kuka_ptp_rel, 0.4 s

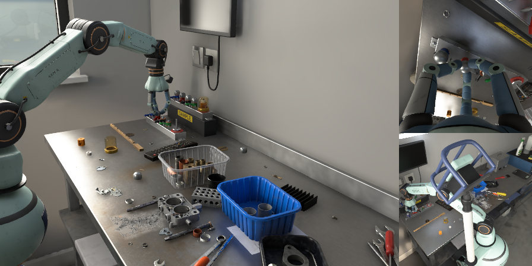R joints -28 46 53 -5 71 123, 567 301 61, 1 0 -100, -7 -100 0, 16, tips 0 -16 145, 14 6 146, -13 12 146. Torso joints 237. Base. Camera -55 -1033 488, 49 80 -34, 85 -52 1

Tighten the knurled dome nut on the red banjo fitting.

PTP_REL {A1 0.20, A2 -0.08, A3 0.10, A4 0.58, A5 -0.17, A6 1.72}
GRIP(19.1)
SET_middle({middle_x -0.4, middle_y -1.3, middle_z -0.9})
